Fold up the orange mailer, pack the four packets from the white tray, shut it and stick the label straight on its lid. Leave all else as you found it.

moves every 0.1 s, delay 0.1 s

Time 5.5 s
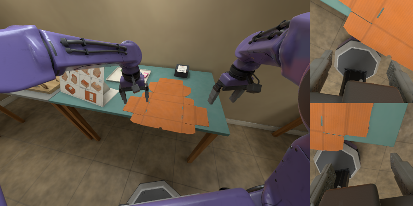C546 R577583332500600500599500512094e542507259 L480590340500600500599500512094e447513266

hold
R500498500 L500498500
R500492500e500492500 L500492500e500492500
R500483500e500483500 L500483500e500483500
R500474500e500475499 L500474500e500475500
R500468499e501473498 L500468499e500473499
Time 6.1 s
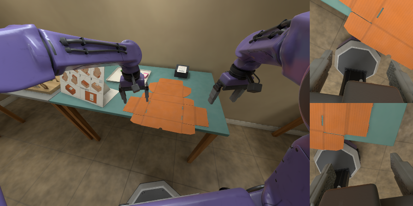C546 R577582332500600500599500512094e542506259 L480590340500600500599500512094e447512265

R500469499e501474498 L500469499e500473499
R500471500e500474499 L500471500e500474499
R500475500e500475501 L500475500e500475500
R500476501e500475501 L500476500e500475501
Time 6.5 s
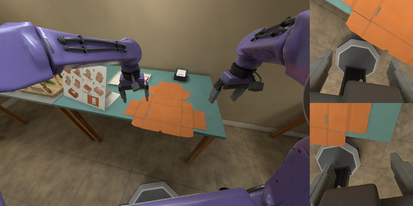C546 R577581332500600500599500512094e542506259 L480588340500600500599500512094e447511265

R500475500e500475500 L500476500e500475500
R500475500e500475500 L500475500e500475500
R500479499e499475501 L500479500e500476501
R500487500e499481502 L500487500e500481502
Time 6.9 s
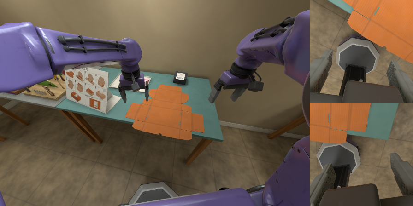C546 R577581332500600500599500512094e542506259 L480588340500600500599500512094e447512265

hold
hold
hold
hold
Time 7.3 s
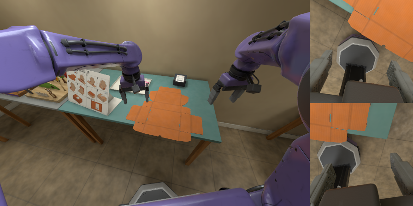C546 R577583332500600500599500512094e542507259 L480590340500600500599500512094e447513266

hold
B502500497
B509500486
B520499467
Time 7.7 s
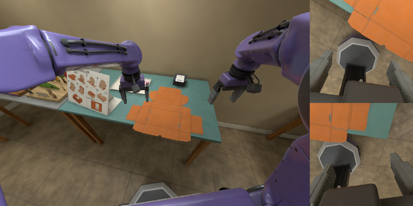C546 R577583332500600500599500512094e542507260 L480590340500600500599500512094e447513267

R501501502 B530499449
L503502504 B535498442
R503502502 B532498447
R501500499 B524499460
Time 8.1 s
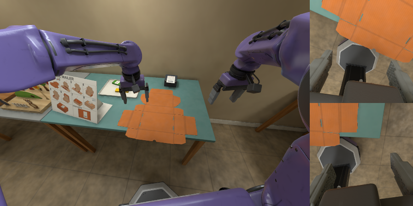C546 R577583332500600500599500512094e542507259 L480590340500600500599500512094e448513268

B511500482
R498497495 L498497495
R497497497 L496498496
hold
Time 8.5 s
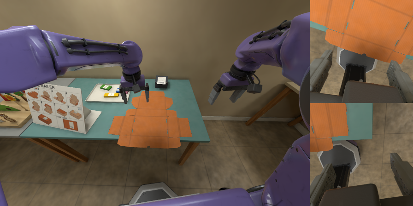C546 R577583332500600500599500512094e542507259 L480590340500600500599500512094e447513266

R500501502
hold
hold
hold
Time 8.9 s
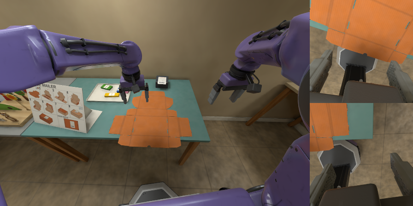C546 R577583332500600500599500512094e541507259 L479590340500600500599500512094e446513265

hold
hold
hold
R484517507500501500494e502500503 L501513492504513500492
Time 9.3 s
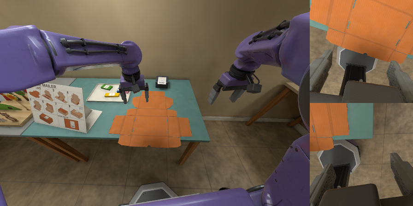C546 R577583332500600500599500512094e542507259 L480590340500600500599500512094e447513266

R467533512500503500487e509499507 L501526484507526501484
R453547517500504500500e513500514 L502536477510537502500
R450548518500504500494e514502519 L501538477511539503491
R450549519500503500500e507506525 L503538477511539504500
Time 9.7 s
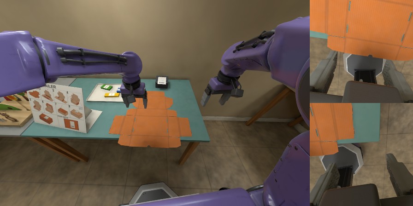C546 R566594336500600500600500509075e545507263 L480599335500600508598502482069e443510262

R451549519501503500494e504510529 L503538476511538505492
R451549519501504501500e502513533 L503537476511538506500
R450549519501504501493e498517535 L502538476511538508492
R450549519501504501500e497521537 L502538476511538509500
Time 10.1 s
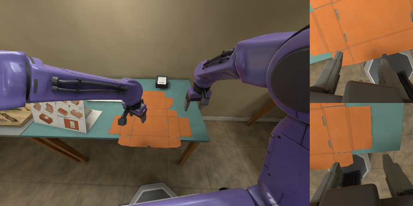C546 R549611343500600499600500505062e545511274 L481612326501598522579513441053e441509259

R450550519501504500494e492525538 L502538476511537510492
R451550519501504500500e491529538 L503537477511536511500
R453547517501503500500e488531535 L503535478511534512500e547502488
R467532512501502501500 L502524484507524509500e529503495
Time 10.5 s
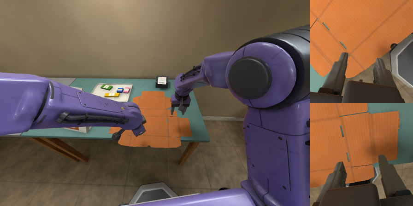C546 R532629349501600499600499500056e542521287 L482626318501594535543531415045e454509256

R483516506 L501512491e499503506
Le473503517
Le460506524
Le454510528
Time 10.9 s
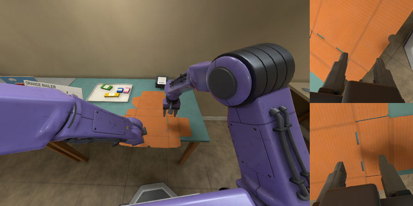C546 R526635351500600500600500499056e541524290 L482630315501592539527537411045e449510260

R500500501 L500500500e450515530
R494507503500501500495e500506507 L501506497502505502492e463517527
R481523508e497519517 L501518489506516507500e493513520
R474538510500502500500e496530526 L500533485512523512500e524514520
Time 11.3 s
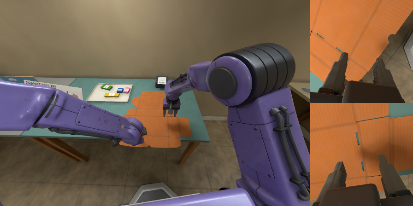C546 R525636352500600500600500498051e541526292 L482631314501592539524538411037e437515269

R478547508e495534527 L501543488517522512500e539524529
R488541505 L503540494517515508500e535530533
R496526502 L504525498512508502500e521524524
hold
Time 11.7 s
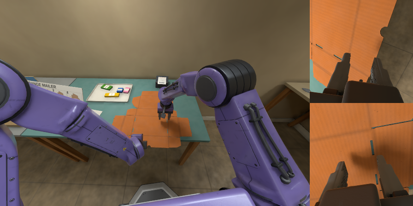C546 R518650354500600500600500497051e539536299 L482645311501584555498555417037e448523278

hold
hold
L500500500
R500505500 L500505501502500500500
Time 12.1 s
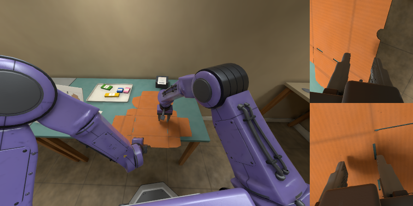C546 R518652355500600500600500497051e539537300 L483646311502582558497558418037e449524279

R500514500 L500515502506500500500
R500521500 L500524502511500500500e511535527
R500521500 L500528502514500500500e510547533
R500515501 L501525502512500499500e506545529
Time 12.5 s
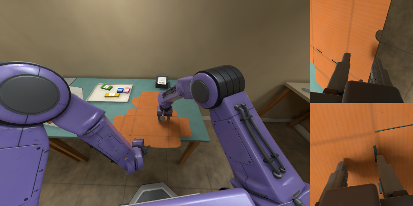C546 R518656355500600500600500497051e538540302 L483651311502577564497564423037e452534287

L501515501508500499500e504529517
R500505499
hold
hold
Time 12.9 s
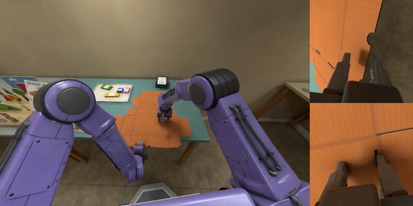C546 R518658355500600501600500497051e538541303 L483656312503571571498571430037e453541291

hold
hold
L500505506e492508506
L500509511500500500494e484515510
L500505514e482511508
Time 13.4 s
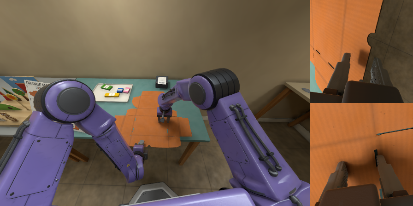C546 R518658355500600501600500497051e538541303 L483658313503571571498571429033e450543293

L500496513500500500492
L501486511
R500506499 L501481510500501500488
L501480510
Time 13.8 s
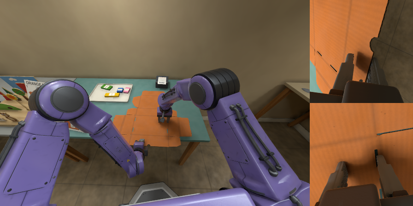C546 R518658355500600501600500496051e538541303 L483655316503571570497570429016e446541292

L501480512
hold
L502493507
hold
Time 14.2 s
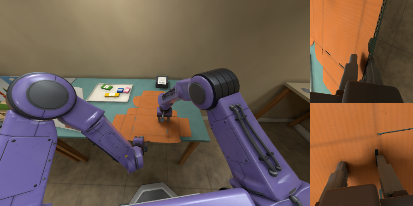C546 R518658355500600501600500496051e538541303 L483650319503571570497570429016e444537290

hold
hold
L501499502501500500485
hold
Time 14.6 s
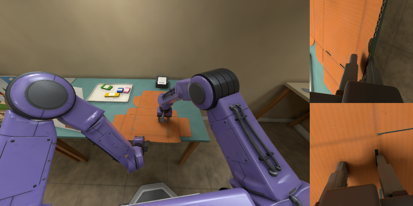C546 R518658355500600501600500496051e538541303 L483650319503571570497570429005e444537290

hold
L501501501
hold
hold
R506479498498500502500
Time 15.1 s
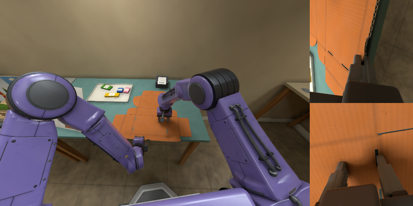C546 R518658355500600501600500496051e538541303 L483650319503570572496572430003e445537290

R516454497497500505500 L501501501497500500500
R536440497494501511500 L501497497489502500500
R554447493491502516500 L503492491480505501500
R568458492489502520500 L511490482474508502500
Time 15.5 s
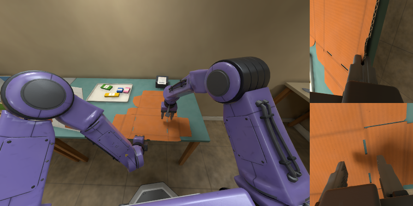C546 R528642354490599495599510495051e554530299 L483648318503576565494565424004e442533287

R572462492488502522500 L520491476472510503500
R574463492488501523500 L527492470473511502500e508476479
R572464491487501524500 L530490467474511501500e504483485
R565473488486498528500 L530486466475512499500e488495495
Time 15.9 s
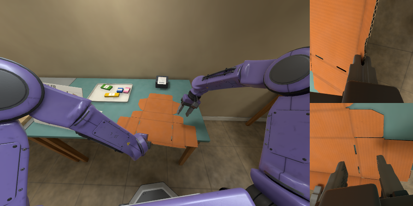C546 R552629351464592482593535490051e585529295 L490645309507592538483539409004e442524280

R555486485486494533495 L526482467476512496500e467507505
R541502482487491538500 L514475475477510490500
R528514481490490540497 L502471483480508487500
R518522480492490542500 L495477492486504489500
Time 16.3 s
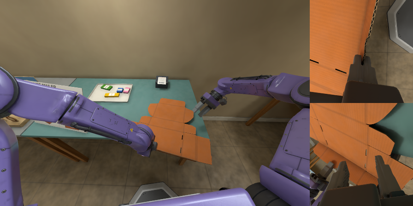C546 R568627346433565465572569489043e605546294 L497637300518598512473517405003e426526280

R513525480494491542497 L495489496492502494500
R512527481496493543500
R513528483497495541500 L500501499
R510521488499498529500 L500501499
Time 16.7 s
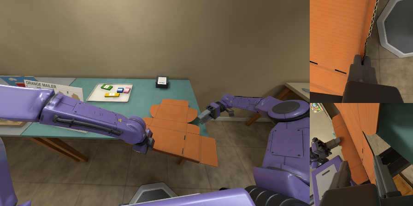C546 R572636339414522455530595489040e610572298 L496634299523597507472513405003e419529280

R504511493
R500501497500500504500
R498499499
R500500500
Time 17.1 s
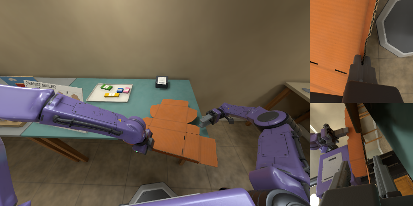C546 R574639337412511454518598489040e609580299 L496634299523597506472513405003e419529280

hold
R498501499500500500494
R486503492
R475506485500501500484
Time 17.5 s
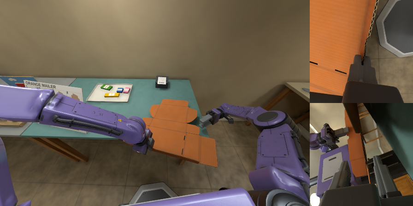C546 R573639337412511454518598489034e609580299 L496634299523597506472513405003e419529280

R470507483
R475506486
R485504492
R493502496500500499476
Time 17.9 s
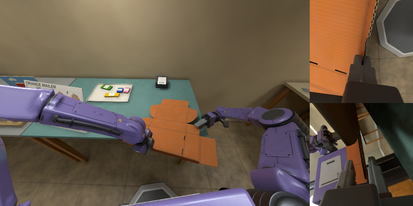C546 R564641332411511455518598488024e610575298 L496634299523597506472513405003e419529280

hold
hold
hold
hold
Le490512505
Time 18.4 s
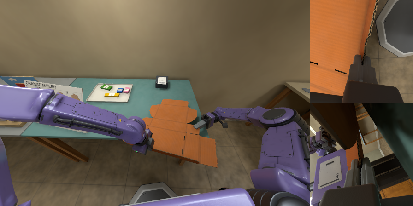C546 R563641331412511455518598488006e610575298 L496634299522597506472513405003e419529280

Le482522509
Le476531512
R500499500501500500500 Le477532511
R499492500507499498500
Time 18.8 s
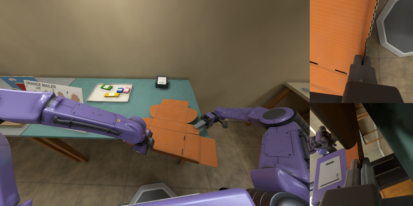C546 R563641331412511455518598489006e610575298 L496634299522597506472513405003e413537283

R499485500514497496500 L501501500e491516505
R498483500525495494500 L501502499e498506503
R498487498533492495500 L501503499500499501500e504502503
R498496497541489499500 L502505499501499503500
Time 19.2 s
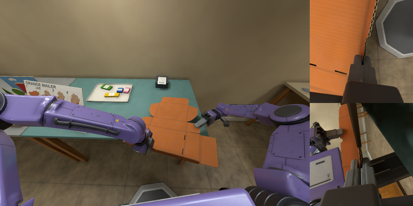C546 R563637331415527455524596514006e614565294 L496635299524597506472512405003e410541284

R500503497546485504500 L503507499502499504500
R501509497549481508500 L504510498503499505500
R501513498550476511500 L505511498504499505500
R499515499549471512500 L504512498504499506500
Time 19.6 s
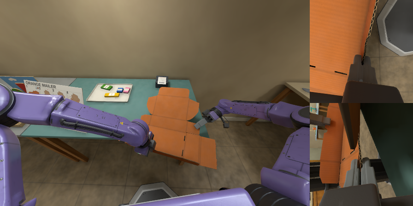C546 R563639331420545460509574566006e619562288 L497638298518598509471514405003e416539286

R498516501547466513500 L504512499504499506500
R496516502544461511500 L504512499503500506500
R494515504542458509500 L504512499503500506500
R491512509539454505500 L504512500505498505500
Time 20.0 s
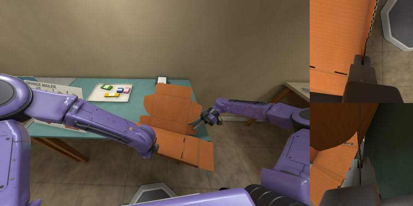C546 R562644332431557455466528590006e617564290 L498642297510599513471515406003e426537288

R488508514536452502500 L505511502507496503500
R484503520532452497500 L506508506510494500500
R482499525530453492500 L506506510513494498500e523494499
R479495528530456488500 L506504515517493496500e524493497
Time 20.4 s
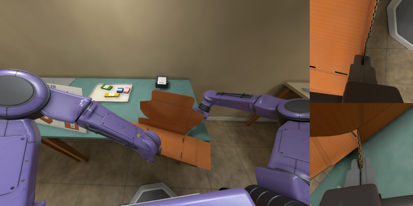C546 R558646338460578451421497561006e608561298 L500646298506597523475524406003e435535288

R478493529531459485500 L505503517521492495500e527494497
R478492526531463483500 L505503517524491495500e530499499
R479493523531467481500 L505503516526491495500e532507502
R481496516530472481500 L504505513526491495500e537512503
